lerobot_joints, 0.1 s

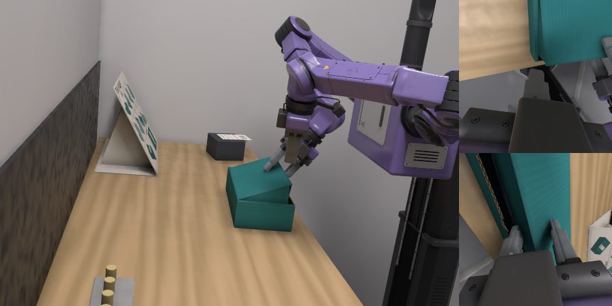R joints 122 6 61 129 -88 -84 64, 384 8 104, 58 -2 -81, 81 -3 58, 44. L joints 133 67 56 125 -35 -92 64, 399 203 203, -4 -24 -97, -24 -94 25, 0. Torso joints 776. Base. Camera 718 1364 507, -14 -96 -25, -99 12 11
{"right_j1.pos": 121.8, "right_j2.pos": 6.0, "right_j3.pos": 60.9, "right_j4.pos": 128.5, "right_j5.pos": -87.6, "right_j6.pos": -84.0, "right_j7.pos": 63.6, "right_grip.pos": 47, "left_j1.pos": 133.4, "left_j2.pos": 66.6, "left_j3.pos": 56.3, "left_j4.pos": 124.5, "left_j5.pos": -34.8, "left_j6.pos": -92.2, "left_j7.pos": 64.3, "left_grip.pos": 0, "t1.pos": 776.3, "forward.pos": 0.0, "left.pos": 0.0, "turn_left.pos": 0.0}

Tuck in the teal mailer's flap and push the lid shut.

{"right_j1.pos": 121.3, "right_j2.pos": 6.6, "right_j3.pos": 61.1, "right_j4.pos": 128.2, "right_j5.pos": -86.8, "right_j6.pos": -83.3, "right_j7.pos": 61.9, "right_grip.pos": 46, "left_j1.pos": 133.4, "left_j2.pos": 66.5, "left_j3.pos": 56.3, "left_j4.pos": 124.5, "left_j5.pos": -34.8, "left_j6.pos": -92.1, "left_j7.pos": 64.3, "left_grip.pos": 0, "t1.pos": 776.2, "forward.pos": 0.0, "left.pos": 0.0, "turn_left.pos": 0.0}
